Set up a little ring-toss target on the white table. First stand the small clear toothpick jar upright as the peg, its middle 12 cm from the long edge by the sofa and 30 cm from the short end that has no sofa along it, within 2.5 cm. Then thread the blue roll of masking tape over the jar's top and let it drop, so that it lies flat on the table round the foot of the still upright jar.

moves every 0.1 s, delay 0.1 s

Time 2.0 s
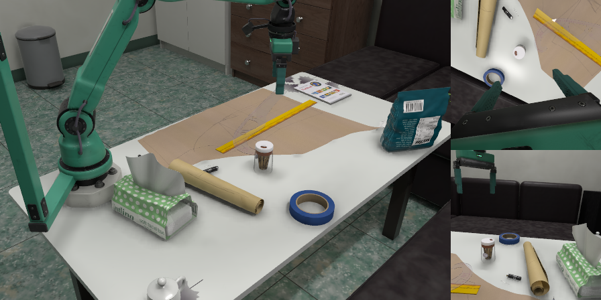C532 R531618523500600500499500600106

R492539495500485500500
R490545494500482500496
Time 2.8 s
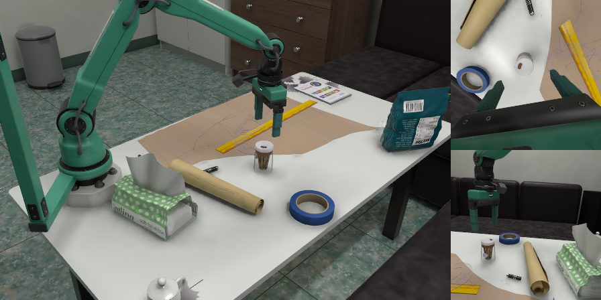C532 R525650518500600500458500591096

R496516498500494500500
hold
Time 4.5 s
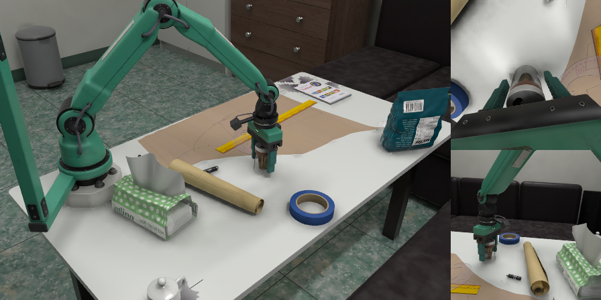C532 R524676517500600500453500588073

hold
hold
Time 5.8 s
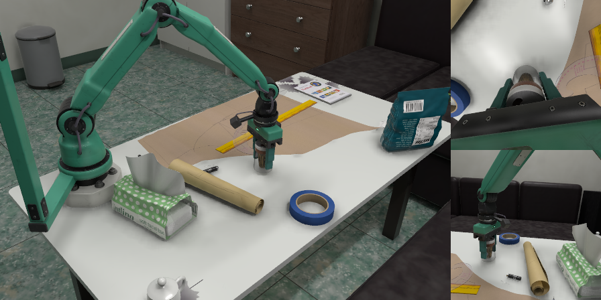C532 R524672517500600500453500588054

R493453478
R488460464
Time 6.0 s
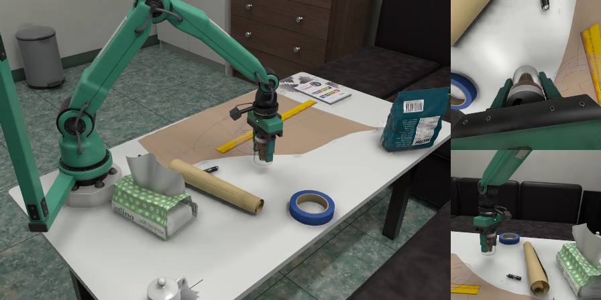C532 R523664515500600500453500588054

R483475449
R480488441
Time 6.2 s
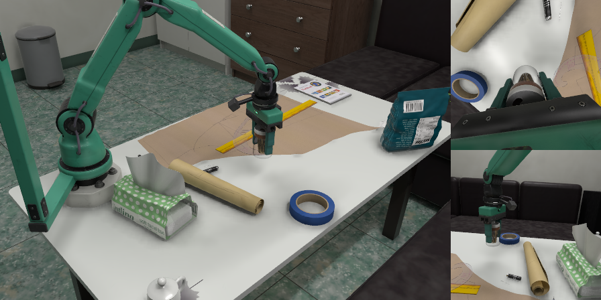C532 R521657508500600500453500588054

R479496437
R479499436
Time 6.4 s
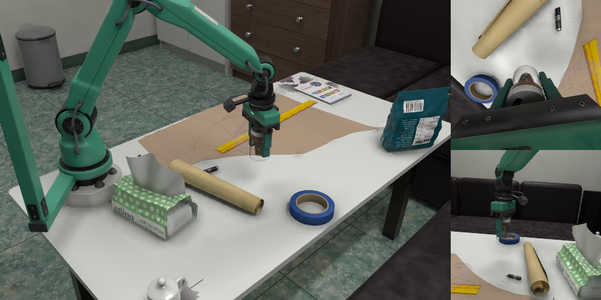C532 R518655497500600500453500588054

R479500435
R478500435
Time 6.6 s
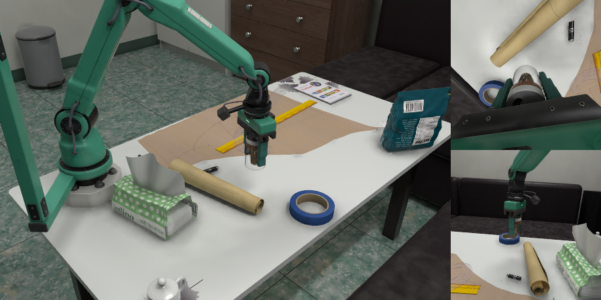C532 R514655485500600500453500588054

R478500435
R479500435
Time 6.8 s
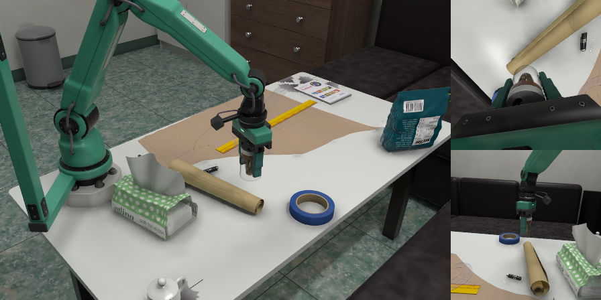C532 R511655474500600500453500588054

R479502435
R479506437
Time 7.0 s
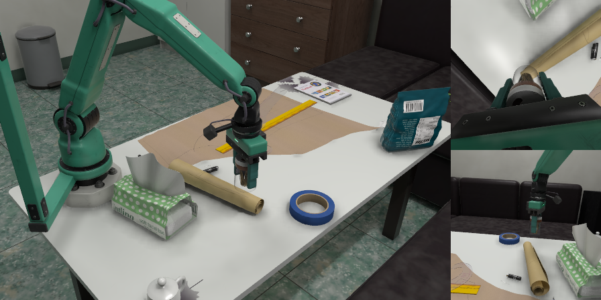C532 R507655462500600500453500588054

R482518444
R485531455
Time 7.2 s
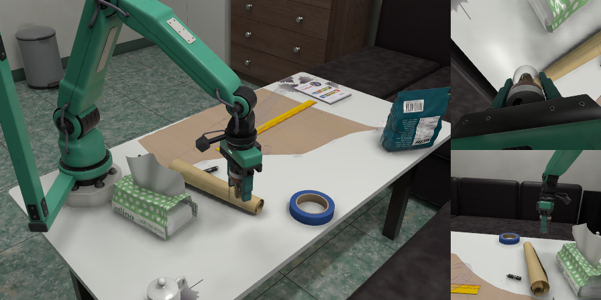C532 R503656451500600500453500588054

R491542472
R496547487
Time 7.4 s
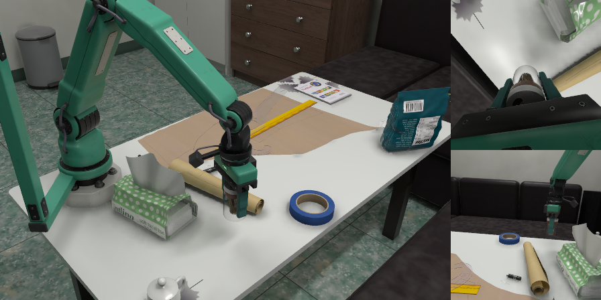C532 R501662443500600500453500588054

R499541496
R500529500
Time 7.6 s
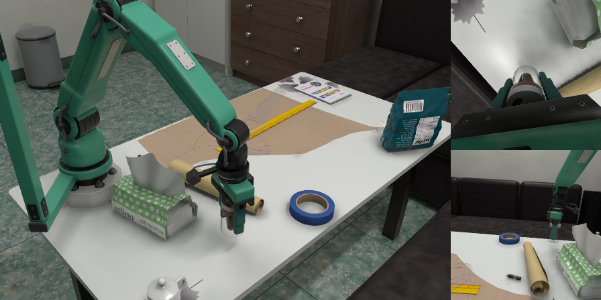C532 R501671441500600500453500588054

R500515500
hold
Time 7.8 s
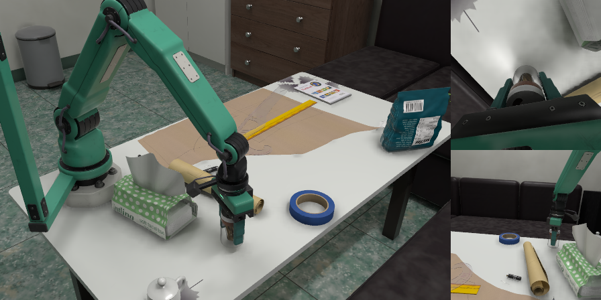C532 R501676441500600500453500588054

hold
R500500500
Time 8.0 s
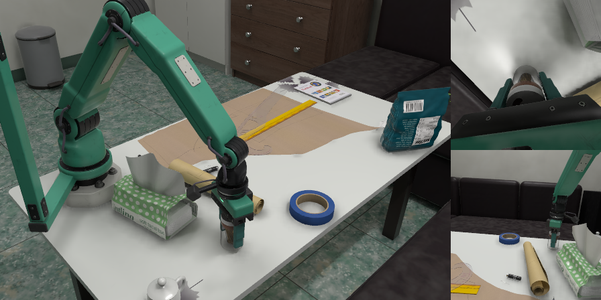C532 R501676441500600500453500588054

hold
R500500500500500500522
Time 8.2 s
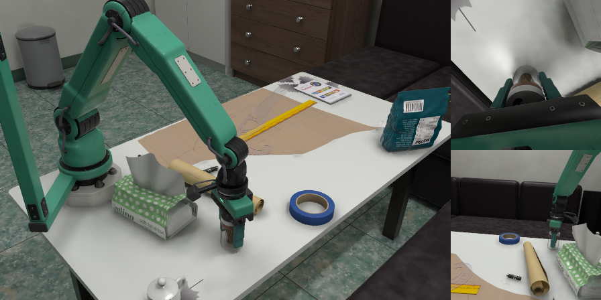C532 R501676441500600500453500588054

hold
hold
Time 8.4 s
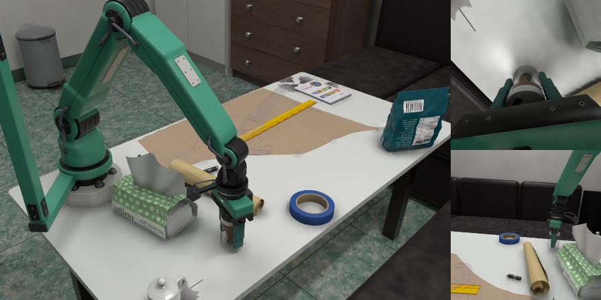C532 R501676441500600500453500588054

hold
hold
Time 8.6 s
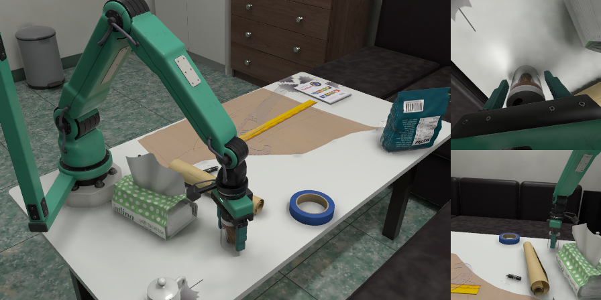C532 R501676441500600500453500588076

hold
hold
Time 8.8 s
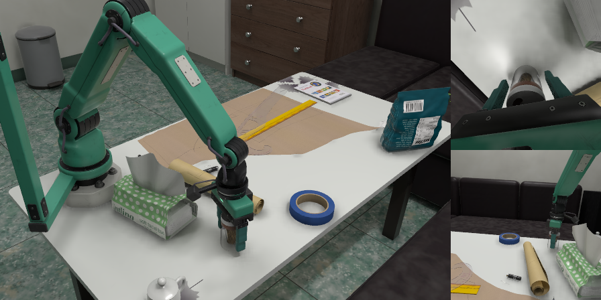C532 R501676441500600500453500588076

R500493500
R500483500
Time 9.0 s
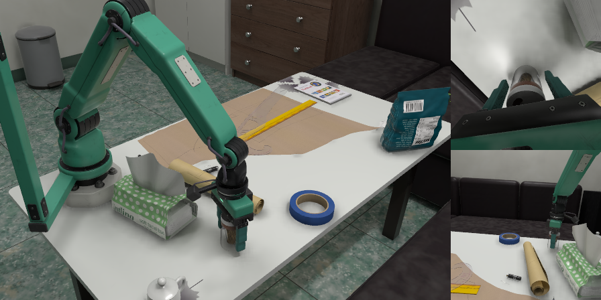C532 R501676441500600500453500588076

R501467500
R503454501500500500497
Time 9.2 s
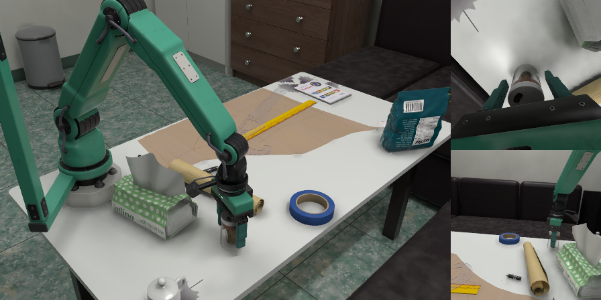C532 R501671441500600500453500588076

R512448504
R523451508
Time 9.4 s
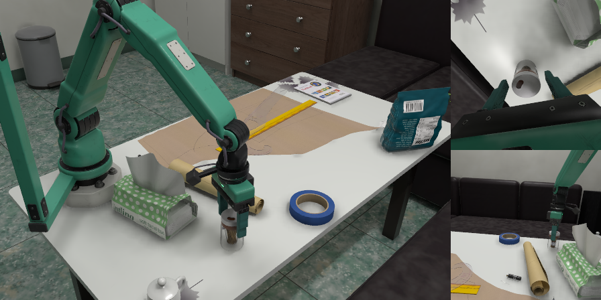C532 R502661442500600500453500588073

R539467512500500500496
R551485516500500500490
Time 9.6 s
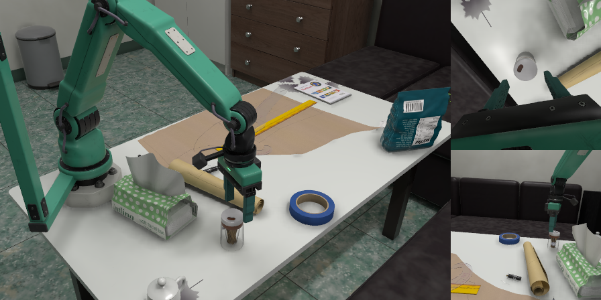C532 R508654444500600500453500588069

R559500519
R561506520500500500496
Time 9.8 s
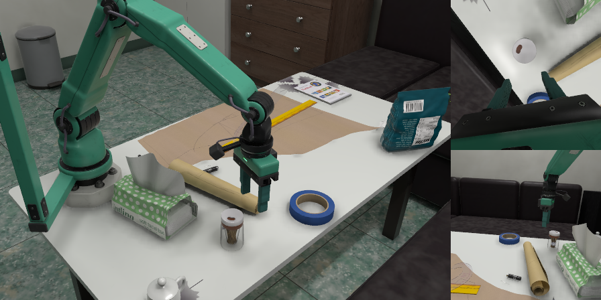C532 R518653447500600500453500588063

R562508520
R562508520500500500494
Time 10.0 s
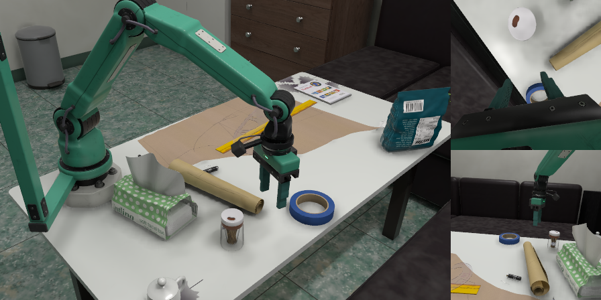C532 R529655451499600500453500588059

R562508519
R560511519500500499497
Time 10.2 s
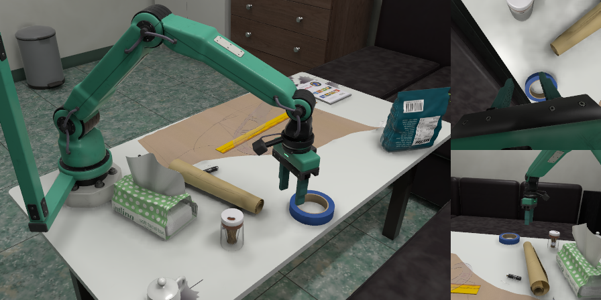C532 R540656455499600500453499588053

R553519517
R543527514
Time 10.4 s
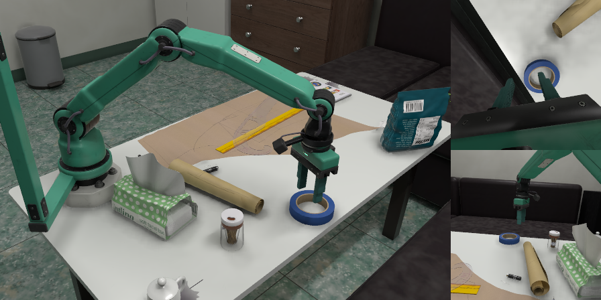C532 R551658458499600500453500588050

R527529508
R513526504
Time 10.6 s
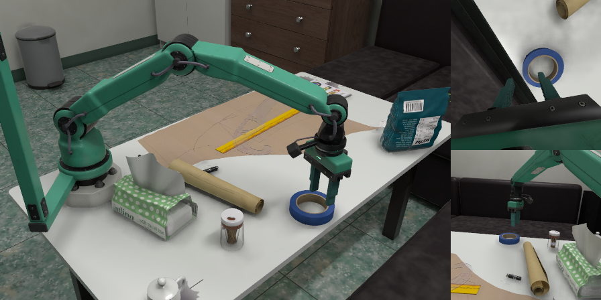C532 R556664460499600500453500588050

R504516501
hold
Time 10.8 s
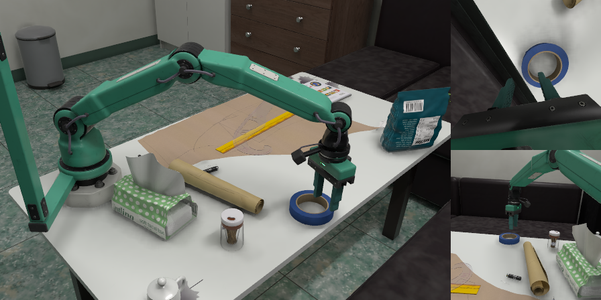C532 R557668461500600500453500588050

hold
hold
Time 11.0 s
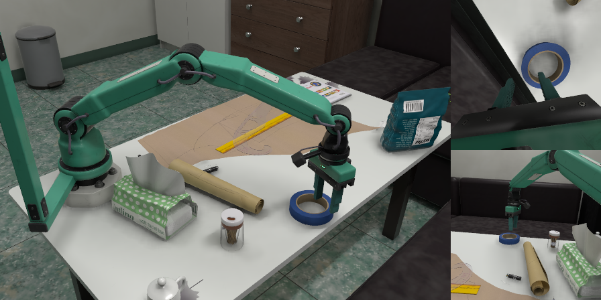C532 R558668461500600500453500588050

hold
R500506500
R500512500500500500490
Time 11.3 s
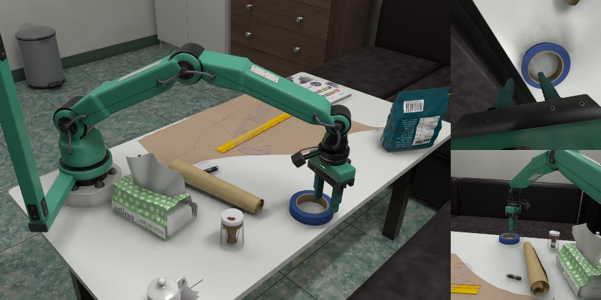C532 R558668461500600500453500588050

R500521500
R500526500500500500488
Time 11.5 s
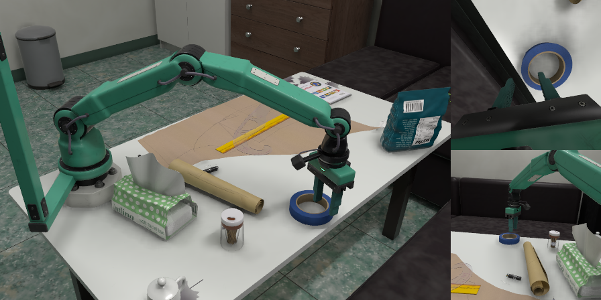C532 R558672461500600500453500588040

R500526500
R500520500
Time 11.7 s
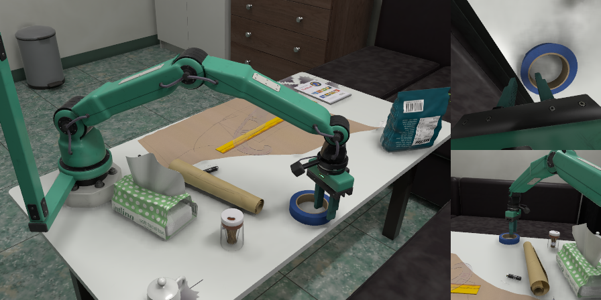C532 R558677461500600500453500588038

R500512500
hold
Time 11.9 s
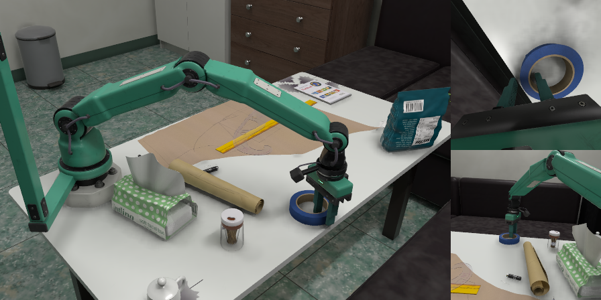C532 R558679461500600500453500588038

hold
R500500500500500500462
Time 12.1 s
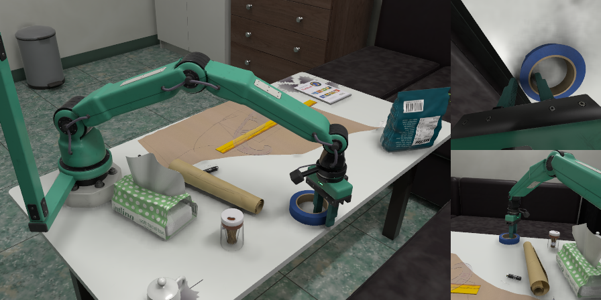C532 R558680461500600500453500588038

hold
hold
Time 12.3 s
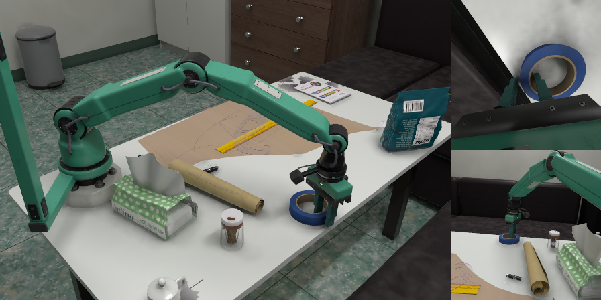C532 R558680461500600500453500588018

hold
hold
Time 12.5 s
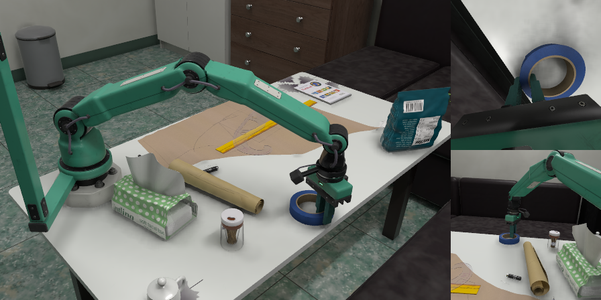C532 R558680461500600500453500588018

hold
R500492500
R500482500
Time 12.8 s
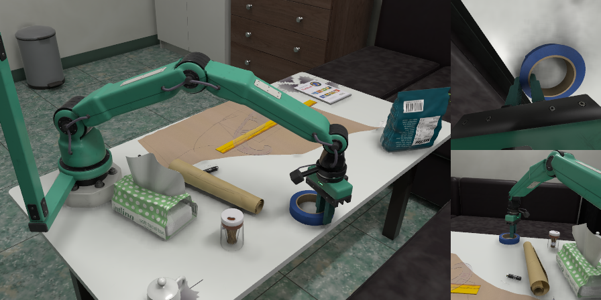C532 R558679461500600500453500588017

R500466500
R500454499
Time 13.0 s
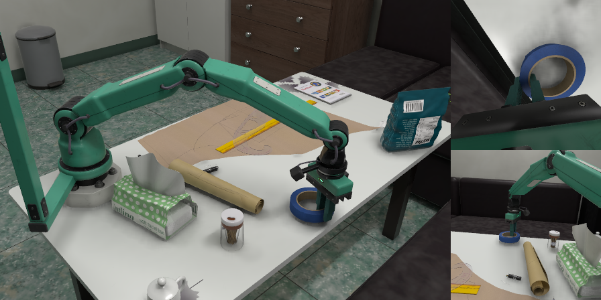C532 R558674461500600500453500588017

R496446497
R489446493
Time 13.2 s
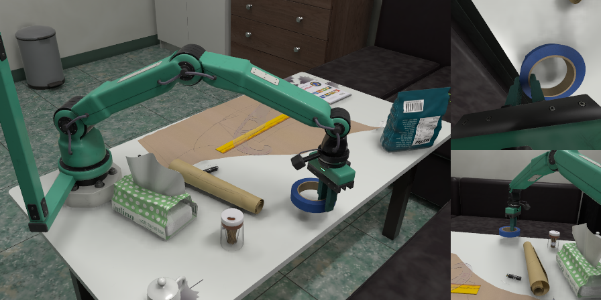C532 R557665460500600500453500588017

R475454486
R463466478
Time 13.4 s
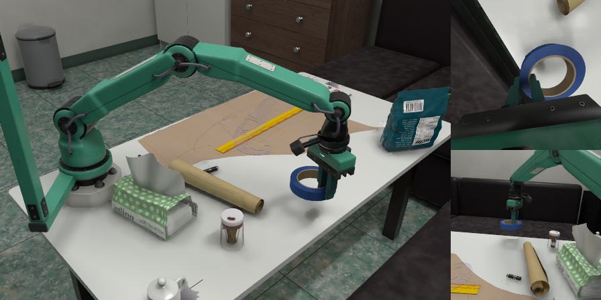C532 R554656458500600500453500588017

R452479472
R447489468
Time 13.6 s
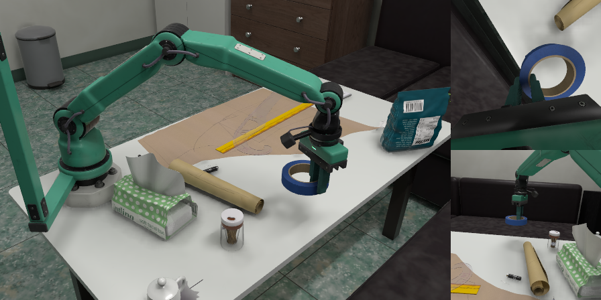C532 R546651453501600500453500588017

R444495467
R443498466
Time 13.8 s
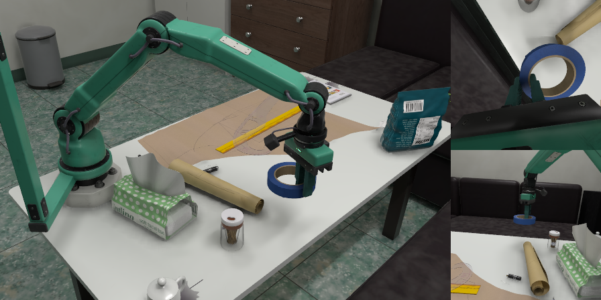C532 R536650447501600500453500588018

R443498466
R444499466
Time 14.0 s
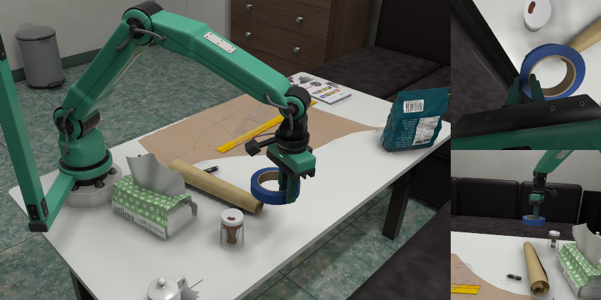C532 R526650441501600500453500588018

R447503468
R452508472
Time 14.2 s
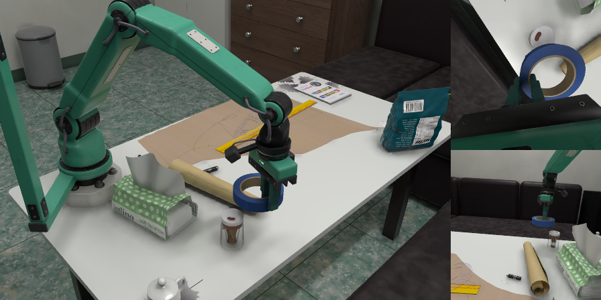C532 R516650434500600500453500588018

R466513480
R480516489
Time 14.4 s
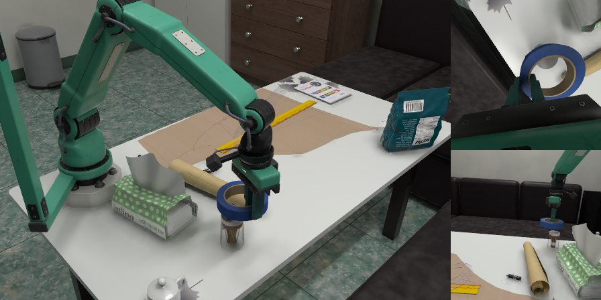C532 R509652430500600500453500588017

R492512496
hold
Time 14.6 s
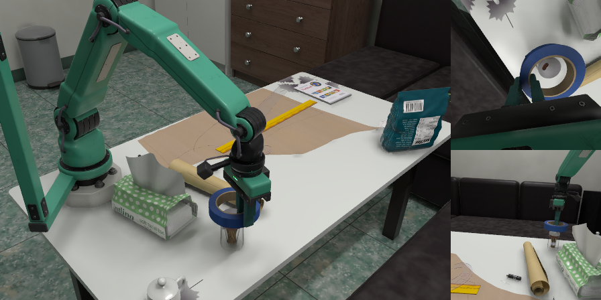C532 R507655429500600500453500588017

hold
R500500500
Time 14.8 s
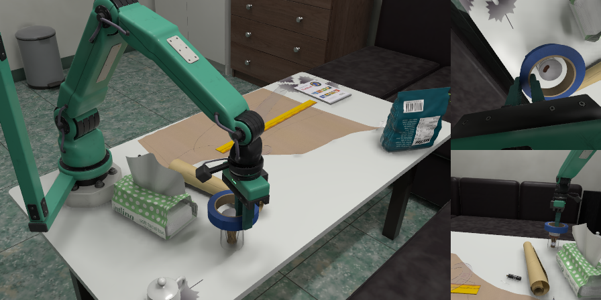C532 R507655429500600500453500588017

hold
R501501500
R501506500
R502512501
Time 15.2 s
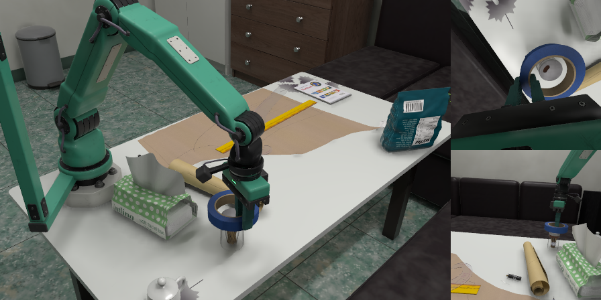C532 R507656429500600500453500588017

R501518501
R501522501
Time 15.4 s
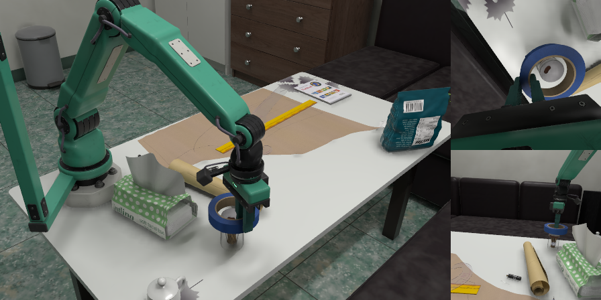C532 R508659429500600500453500588017

R500525500
R500524500
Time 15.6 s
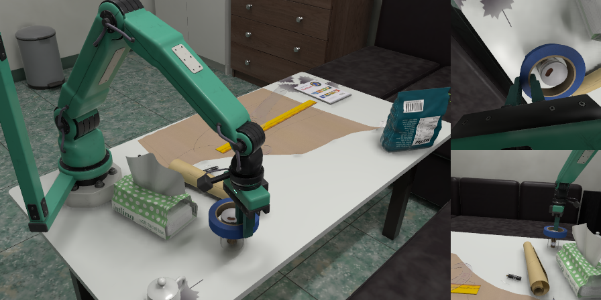C532 R508663429500600500453500588017

R500522500
R500518500
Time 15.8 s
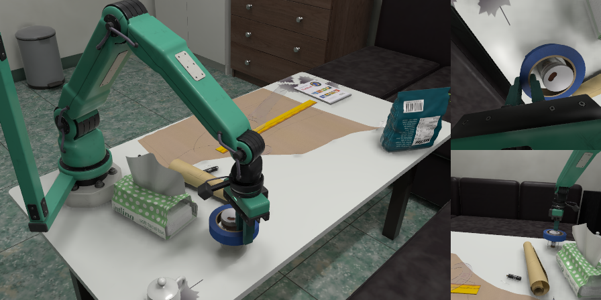C532 R508668429500600500453500588017

R500512500
hold
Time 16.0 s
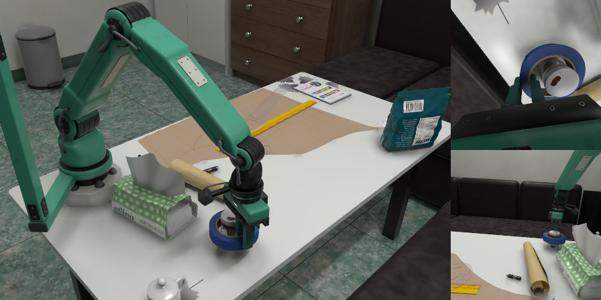C532 R508670429500600500453500588017

R500501500
hold
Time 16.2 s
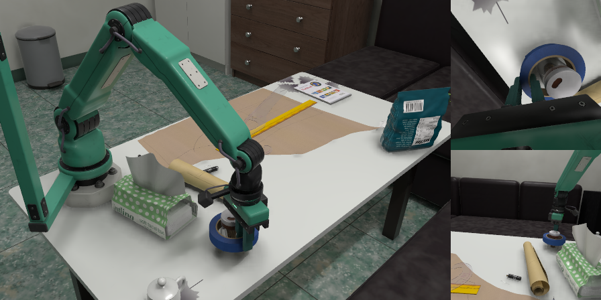C532 R508671429500600500453500588017

hold
R500500500500500500515
R500500500500500500506
hold
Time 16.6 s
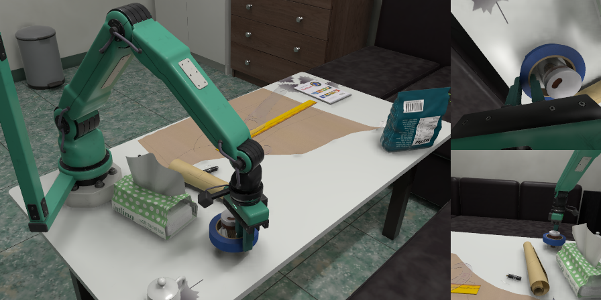C532 R508671429500600500453500588023

hold
R500496499
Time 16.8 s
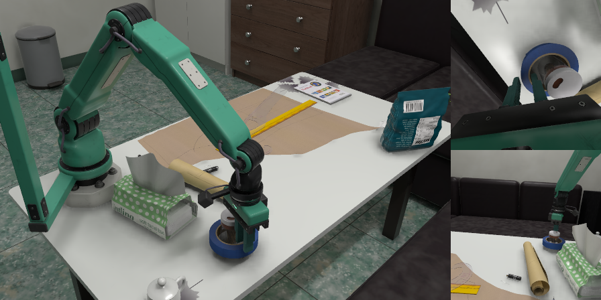C532 R508671429500600500453500588023

R501489498
R502478496
